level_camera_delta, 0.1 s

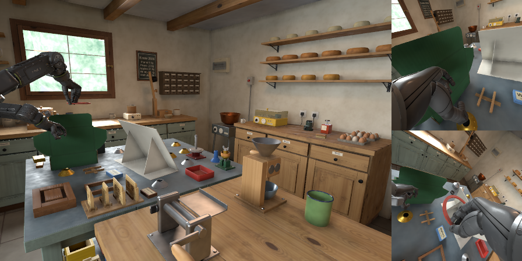R -575 90 1047, 0 100 0, 24 0 97, 3, tips 13 32 105, 20 48 105, 5 48 105, -9 36 47, -18 36 43. L -698 289 1161, 49 87 5, 3 3 -100, 25, tips 13 -13 91, 13 -65 91, 5 -36 62, -8 -34 56, -18 -33 50. Base. Camera 491, 0 20 98, 100 -2 0

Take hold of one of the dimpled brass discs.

R500500500500500500497t502516494i499492497m500493497r500499501l500500500 L500542500499496496501t500500500i500500500m500500500r500500500l501500499 B500500500
